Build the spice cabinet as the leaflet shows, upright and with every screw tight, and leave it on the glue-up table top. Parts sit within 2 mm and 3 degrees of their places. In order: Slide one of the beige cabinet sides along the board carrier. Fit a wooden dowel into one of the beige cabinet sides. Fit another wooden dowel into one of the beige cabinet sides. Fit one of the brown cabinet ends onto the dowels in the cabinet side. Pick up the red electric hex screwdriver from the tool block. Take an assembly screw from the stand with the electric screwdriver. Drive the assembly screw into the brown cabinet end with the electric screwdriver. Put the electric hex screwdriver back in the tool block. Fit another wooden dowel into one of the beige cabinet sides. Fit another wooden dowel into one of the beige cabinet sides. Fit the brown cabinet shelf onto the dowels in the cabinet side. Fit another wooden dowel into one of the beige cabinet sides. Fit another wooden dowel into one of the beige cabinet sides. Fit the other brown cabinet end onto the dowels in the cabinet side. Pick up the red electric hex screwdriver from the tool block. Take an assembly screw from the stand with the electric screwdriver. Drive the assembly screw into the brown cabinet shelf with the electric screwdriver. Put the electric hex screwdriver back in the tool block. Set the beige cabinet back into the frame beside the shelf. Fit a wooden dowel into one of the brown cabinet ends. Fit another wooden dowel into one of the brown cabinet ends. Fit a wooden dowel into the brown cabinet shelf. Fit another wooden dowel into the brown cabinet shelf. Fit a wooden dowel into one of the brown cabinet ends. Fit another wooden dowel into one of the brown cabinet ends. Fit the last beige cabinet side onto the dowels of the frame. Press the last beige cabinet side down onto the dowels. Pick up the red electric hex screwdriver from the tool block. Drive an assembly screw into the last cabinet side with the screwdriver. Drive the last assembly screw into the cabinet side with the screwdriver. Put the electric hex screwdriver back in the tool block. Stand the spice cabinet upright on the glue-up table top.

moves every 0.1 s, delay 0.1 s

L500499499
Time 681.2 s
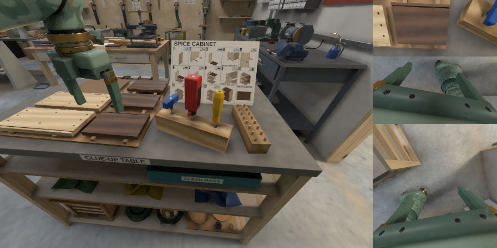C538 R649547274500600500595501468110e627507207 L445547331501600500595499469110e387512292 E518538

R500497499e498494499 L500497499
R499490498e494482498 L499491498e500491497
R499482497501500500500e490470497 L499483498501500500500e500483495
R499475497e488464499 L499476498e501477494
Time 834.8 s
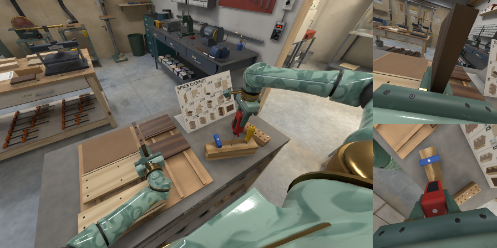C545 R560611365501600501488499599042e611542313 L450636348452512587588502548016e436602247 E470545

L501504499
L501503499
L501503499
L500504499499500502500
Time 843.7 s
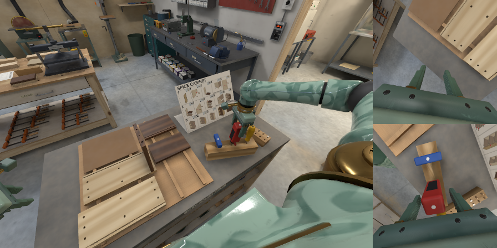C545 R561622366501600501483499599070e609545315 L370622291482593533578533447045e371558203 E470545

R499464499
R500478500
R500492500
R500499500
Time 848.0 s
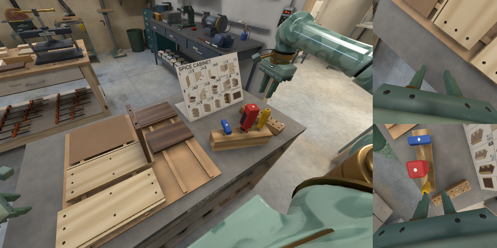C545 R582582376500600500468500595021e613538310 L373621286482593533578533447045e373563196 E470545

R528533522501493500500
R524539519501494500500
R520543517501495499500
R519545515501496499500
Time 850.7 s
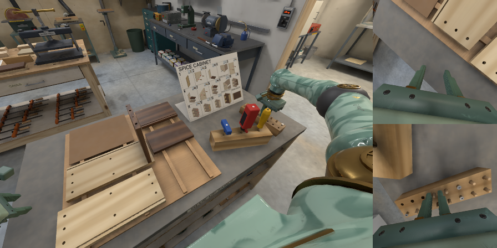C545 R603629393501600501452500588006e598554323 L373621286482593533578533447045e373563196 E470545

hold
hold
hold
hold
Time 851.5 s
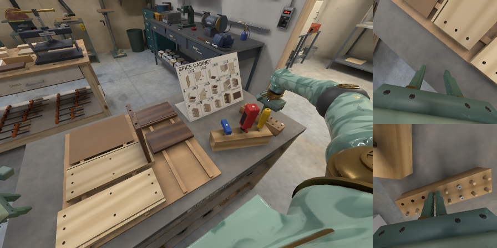C545 R603629393501600501452500588006e598554323 L373621286482593533578533447045e373563196 E470545

R495473500501501501500e510485497
R489467501e509483496
R476467504502503502500
R462470507504506503500
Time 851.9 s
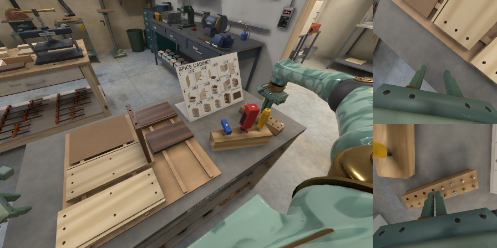C545 R598616394499600503454497589006e602547321 L373621286482593533578533447045e373563197 E470545

R454472508504507504500
R453473508504507504500
R452474506505507505500
R452476502506507505500
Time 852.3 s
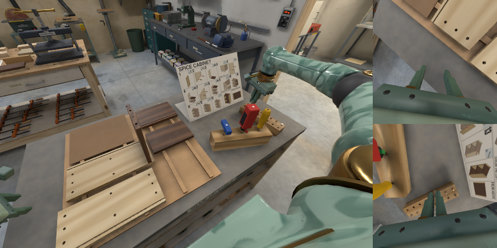C545 R578604397495599510464488592006e602544322 L373622286482593532578533447045e373563196 E470545

R450480496506508506500
R450484490506509506500
R451489483506509507500
R453494477506509507500
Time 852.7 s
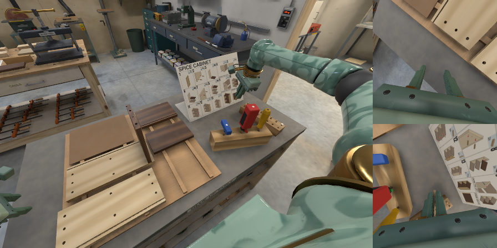C545 R557597394488597521477477594006e603543321 L373622286482593532578533447045e373563196 E470545

R456499471506510507500
R460503468505509507500e507498494
R468505472504507506500e506497495
R478504480503505504500
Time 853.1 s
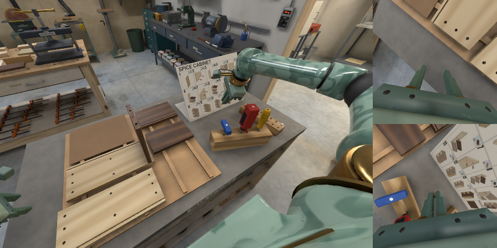C545 R540598382483594531492467594006e606542318 L373622286482593533578533447045e373563197 E470545

R488502489502503502500
hold
hold
R501500500
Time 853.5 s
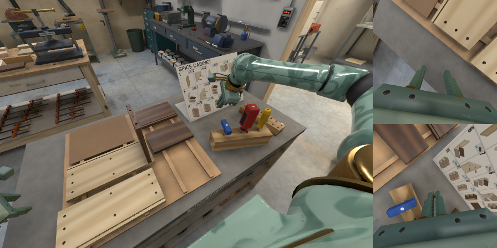C545 R537598379482593533495466594006e606542318 L373621286482593533578533447045e373563196 E470545

hold
hold
B500503500
B500513500
B500527500
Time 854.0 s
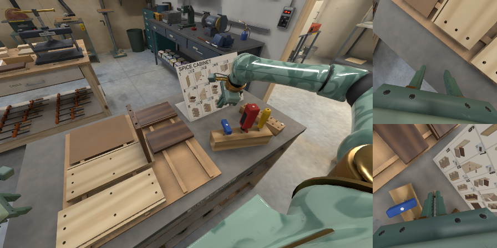C545 R536598379482593533495466594006e605542317 L373621285482593532578534447045e372563196 E470545

R497498498500500500500 B500538500
B500544501
B500542501
B501534500
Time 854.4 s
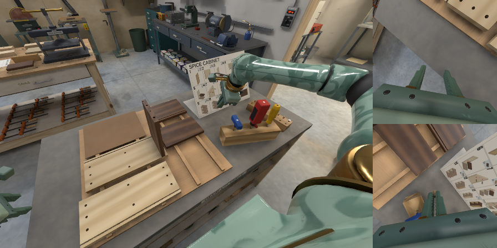C545 R537598379482593533495466594006e607543318 L373622286483593533578533447045e374563197 E470545

R503501501 L503498501 B501524500
hold
hold
hold
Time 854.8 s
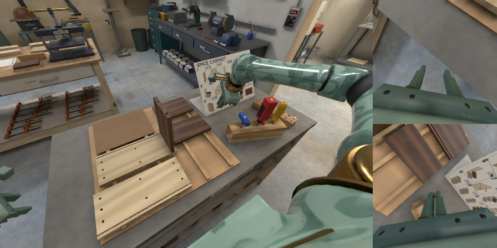C545 R537598379482593533495466594006e607542318 L373621286483593533578533447045e374563197 E470545

hold
hold
hold
hold
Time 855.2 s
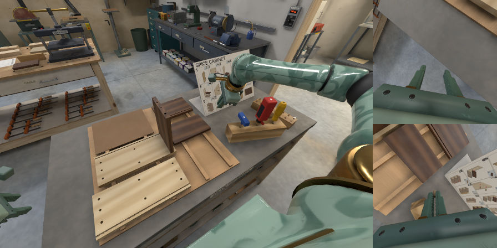C545 R537598379482593533495466594006e607542318 L373621286482593533578533447045e374563197 E470545

hold
hold
hold
R495498489499500499500
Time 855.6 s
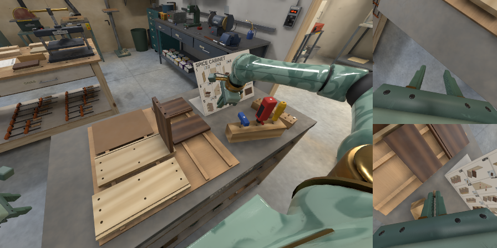C545 R537598379482593533495466594006e606542318 L373621286482593533578533447045e373563196 E470545

R490496477498501499500
R483494464497501499500
R478492454495501498500
R475492450495501498500
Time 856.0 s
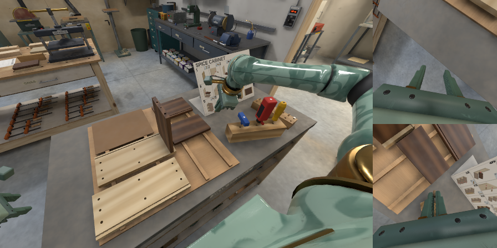C545 R532596368483594530495469595006e606542318 L373621286482593533578533447045e373563196 E470545

R473492451495501498500
R469493453494501497500
R465494455494501497500
R462495458494501497500e462493525
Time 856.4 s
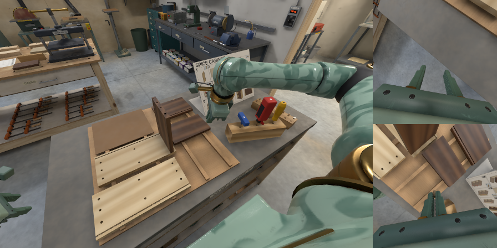C545 R518593345488597523496477597006e597541325 L373621286482593532578533447045e373563196 E470545

R459495461495501498500
R456496465495501498500
R454497469495501498500
R451498474495501498500
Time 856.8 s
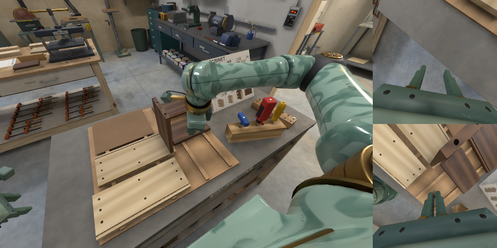C545 R499592330492598516497484599006e576538336 L373622286482593532578533447045e373563197 E470545

R449499478495501498500
R447502482496501498500
R446505487496501498500
R448510494496501499500
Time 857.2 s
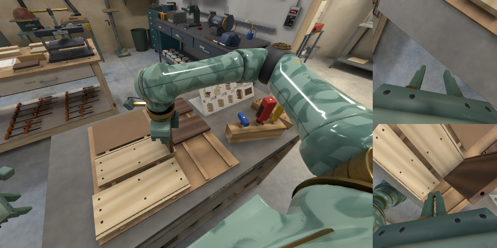C545 R477593323497599510498490599006e549536339 L373622286482593532578533447045e373563197 E470545

R450516501496502499500
R454522510496501499500
R458527518497501500500
R464533526498501500500
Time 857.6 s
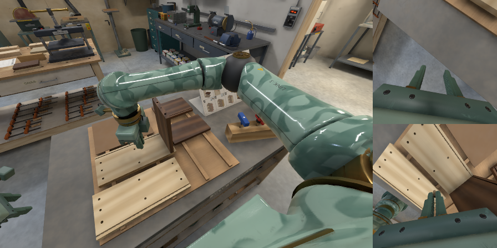C545 R459600325500600504500496600006e534540337 L373622286482593532578533447045e373563197 E470545

R470536532498501500500
R476536535
R480535536499500500500
R485530531
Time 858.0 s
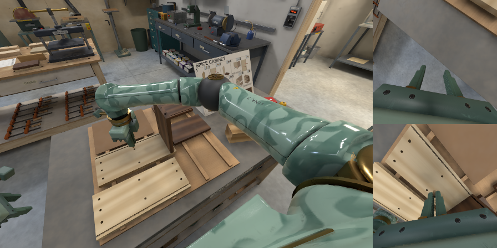C545 R445616339501600500501500600006e517553329 L373622286482593532578533447045e373563196 E470545

R490523523
R496512513
R500504506
R502501502500501500500
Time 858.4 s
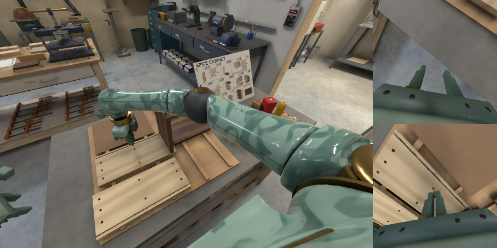C545 R442622345501600501501499600006e511557325 L373622286482593533578533447045e373563197 E470545

hold
R501500500500500500500
hold
hold
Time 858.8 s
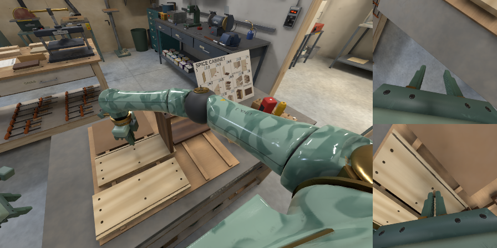C545 R443622345501600500502500600006e512557325 L373622286482593533578533447045e373563196 E470545

hold
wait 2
R500499500e498490502
Re497482503
Re496480502
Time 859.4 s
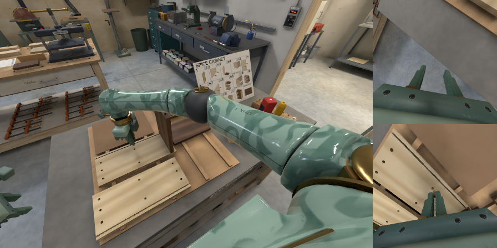C545 R443622345501600500502500600006e511555325 L373622286482593533578533447045e373563196 E470545

Re495481500
Re495482499
Re494483498
R500499500
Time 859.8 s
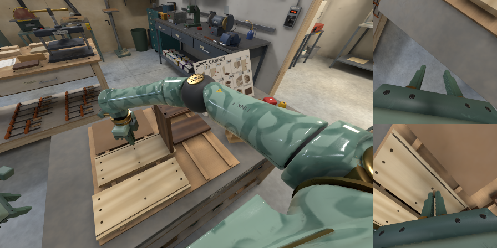C545 R443622345501600501502499600006e509545325 L373621286482593533578533447045e373563196 E470545

hold
hold
hold
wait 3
R501501499
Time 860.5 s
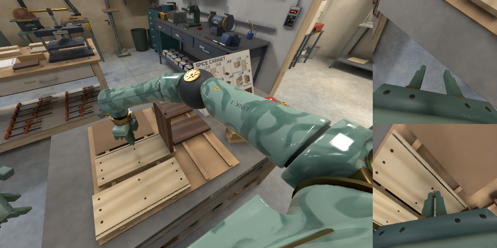C545 R443622345501600500502500600006e508544325 L373622286482593533578533447045e373563196 E470545

R501503498
R500504498
R500505498
R501505497500500501500
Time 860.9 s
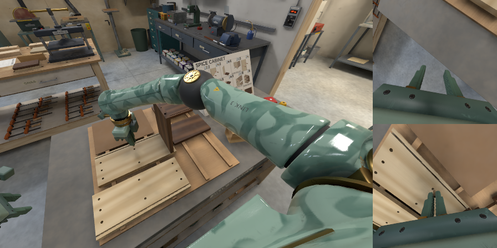C545 R443624345501600500502500600006e508545325 L373622286482593533578533447045e373563196 E470545

R501505497
R501505498
R500505498
R500505499
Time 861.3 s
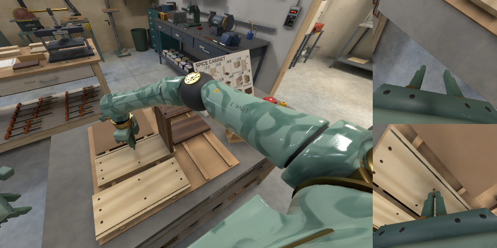C545 R443626344500600500502500600006e509547325 L373622286482593533578533447045e373563196 E470545

R500505499
R501505500
R501505500
R501506500
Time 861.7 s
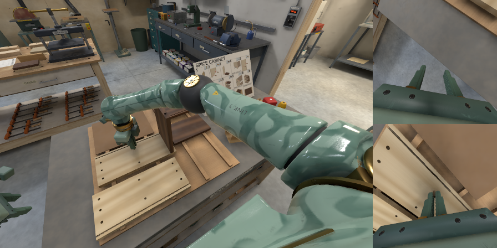C545 R443628343500600500501500600006e508548325 L373622286482593533578533447045e373563197 E470545

R501508500
R501509500
R501510500
R501511500
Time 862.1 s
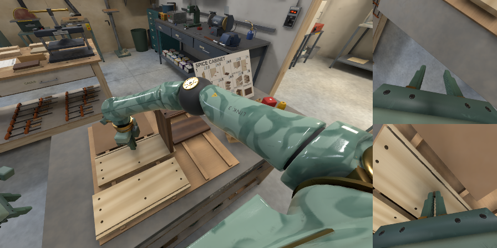C545 R442630344500600501502499600006e508549324 L373621286482593533578534447045e373563197 E470545

R501512501
R501513501e497504497
Re498504498
R499501501
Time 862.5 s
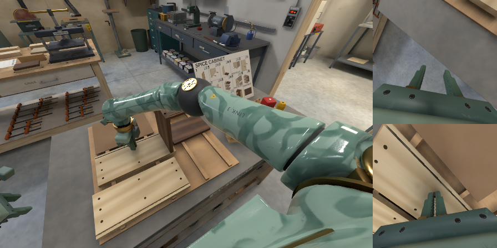C545 R442630344500600501502499600006e507549324 L373621286482593533578534447045e373563197 E470545

R500501501
hold
hold
hold
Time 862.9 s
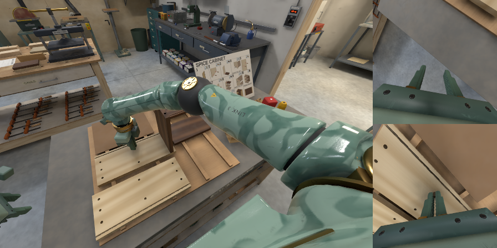C545 R442630344500600500502500600006e508549324 L373621286482593533578533447045e373563196 E470545

hold
R502501499500500500512
hold
hold
hold
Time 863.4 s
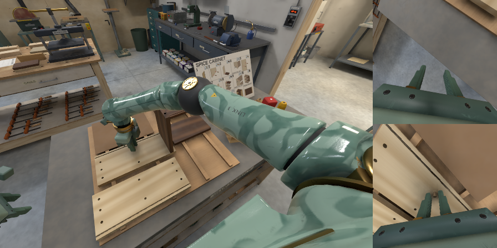C545 R443630343500600500502500600018e508549324 L373621285482593533578533447045e373563196 E470545

R501499500
R501494500
R501486500
R504474500501500500500
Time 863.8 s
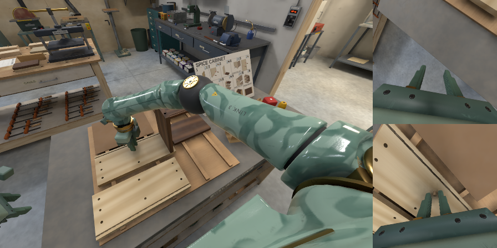C545 R443628344500600500502500600018e509547325 L373621285482593533578533447045e373563196 E470545

R508461502
R513453504502499501500
R517451504502499502500
R519448505502499502500
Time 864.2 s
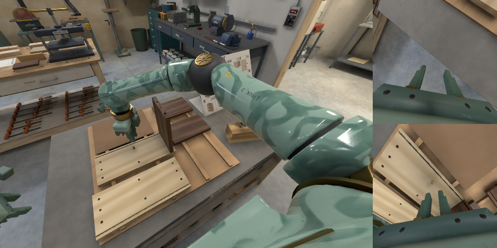C545 R448609345499600504501496600018e518533330 L373621286482593533578533447045e373563196 E470545

R519449505502499501500e526462506
R520451505502499500500
R522451506502500501500
R528455508503499502500
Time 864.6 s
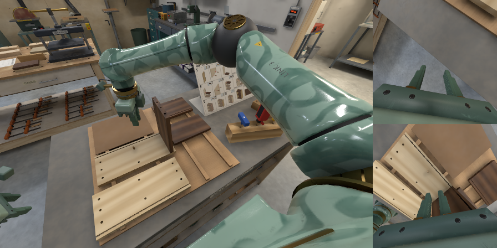C545 R456589348496600507500493600018e529519333 L373622286482593533578533447045e373563196 E470545

R535460510504499502500
R541469512505499502500
R546479514506498502500
R549490515506498503500
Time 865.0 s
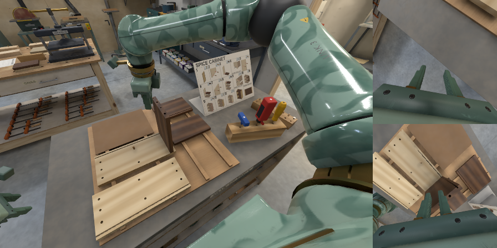C545 R470576352493599514499486599018e543512333 L373621286482593533578533447045e373563196 E470545

R551498515506498503500
R551506515506498503500e554508497
R550513515506498502500
R547521513506499502500
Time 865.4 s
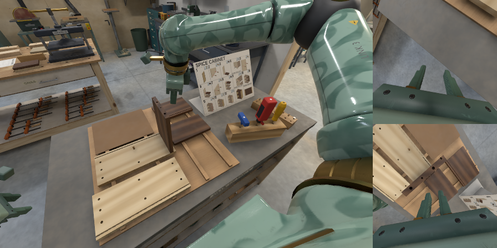C545 R494577359487596524496476597018e572515333 L373622286482593533578533447045e373563196 E470545

R544529513506499502500
R538534512505499502500
R535538510505499502500 L500500500
R528534507504499502500
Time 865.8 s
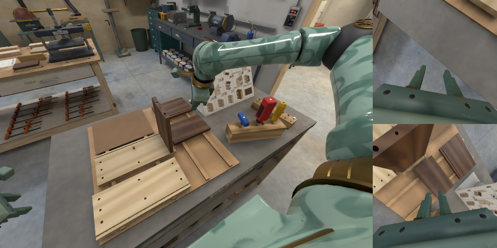C545 R510591364483594531496468595018e589526329 L373622286482593533578533447045e373563196 E470545

R522527506503499501500
R513515503
R505505501
R500500500
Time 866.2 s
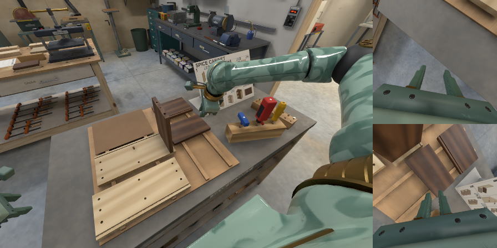C545 R517599366482593533495465594018e595531326 L373622286482593533578533447045e373563196 E470545

hold
hold
B500495500
B500484500
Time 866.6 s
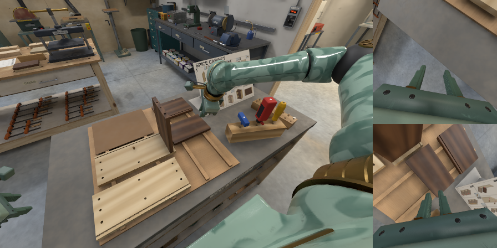C545 R517598366482593533495465594018e595531327 L373622286483593533578533447045e374563197 E470545

B500471501
B499462501
B499457501
B499459501
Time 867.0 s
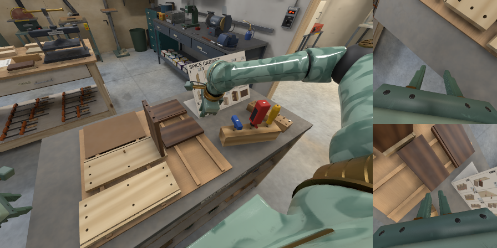C545 R516599366482593533495466594018e594531326 L373622286482593532578533447045e373563196 E470545

B500466501
B500479500
hold
hold
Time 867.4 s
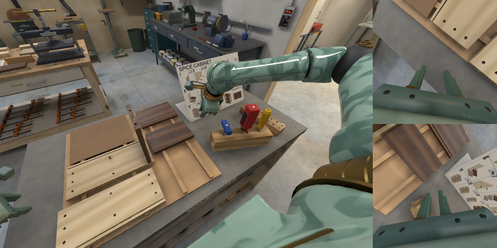C545 R516599366482593533495466594018e594531326 L373621285482593532578534447045e372563196 E470545

hold
hold
hold
hold
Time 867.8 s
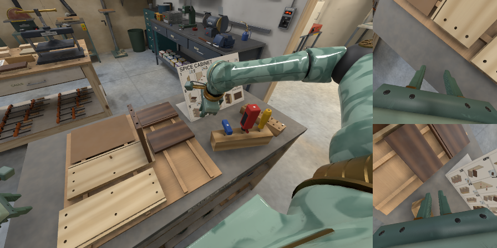C545 R516599366482593533495466594018e594531326 L373622286482593533578533447045e373563196 E470545

hold
R507499507499500500500
R517500518498501499500
R528501528496501498500
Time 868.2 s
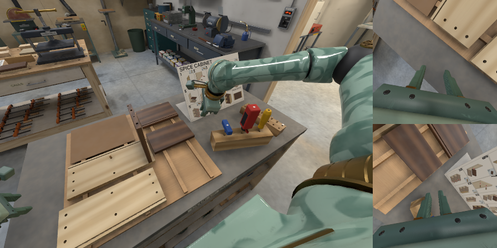C545 R519598368482593532495466594018e595531326 L373622286482593533578533447045e374563197 E470545

R536501533495501498500
R542500533495502498500
R546499529495502497500
R549499524495501497500
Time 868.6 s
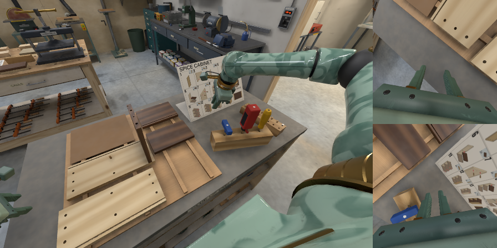C545 R537599383487596525496475597018e599533323 L373622286482593533578533447045e373563196 E470545

R550500520495501497500
R553500515495502497500e510501493
R554501511495502497500e510500492
R555502509495502497500
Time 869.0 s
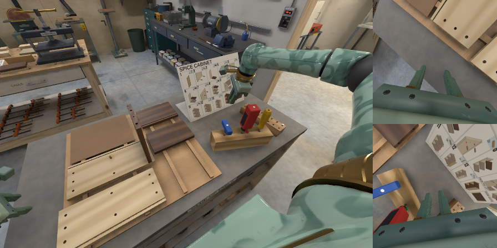C545 R556599390490598518497482598018e602534321 L373622286482593533578533447045e373563196 E470545

R554505506495502497500
R554508504496501497500
R553511501496501497500
R553515497496502497500
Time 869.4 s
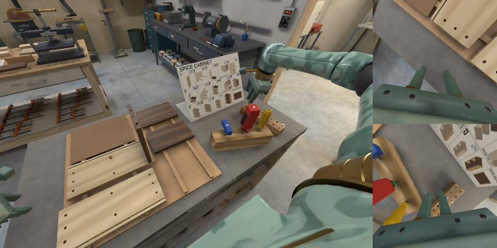C545 R579602392494599511499489599018e606536318 L373622286482593533578533447045e373563196 E470545

R552519495496502497500
R550523492497501498500
R547526490497501498500
R545527488497501498500
